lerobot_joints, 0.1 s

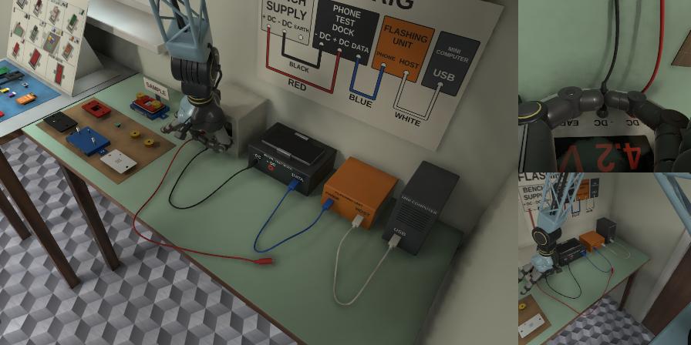R joints 0 50 16 110 -25 11 -71, 703 180 33, 16 16 -97, -24 96 12, 0, tips 0 -13 158, 30 123 159, 0 9 160, -30 124 157. Torso joints 580. Camera 248 -457 676, 52 50 -69, 71 -70 3
{"j1.pos": 0.4, "j2.pos": 50.3, "j3.pos": 16.4, "j4.pos": 109.8, "j5.pos": -24.7, "j6.pos": 11.1, "j7.pos": -70.6, "grip.pos": 0, "thumb_x.pos": 0.0, "thumb_y.pos": -13.4, "thumb_z.pos": 157.6, "index_x.pos": 30.3, "index_y.pos": 122.8, "index_z.pos": 158.7, "middle_x.pos": 0.0, "middle_y.pos": 8.9, "middle_z.pos": 160.1, "ring_x.pos": -30.3, "ring_y.pos": 124.4, "ring_z.pos": 156.7, "t1.pos": 580.1}

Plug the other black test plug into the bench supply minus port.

{"j1.pos": 0.4, "j2.pos": 50.3, "j3.pos": 16.4, "j4.pos": 109.7, "j5.pos": -24.7, "j6.pos": 11.3, "j7.pos": -70.6, "grip.pos": 0, "thumb_x.pos": 0.0, "thumb_y.pos": -9.8, "thumb_z.pos": 155.6, "index_x.pos": 30.3, "index_y.pos": 121.3, "index_z.pos": 159.7, "middle_x.pos": 0.0, "middle_y.pos": 4.0, "middle_z.pos": 157.0, "ring_x.pos": -30.3, "ring_y.pos": 120.5, "ring_z.pos": 160.2, "t1.pos": 580.1}
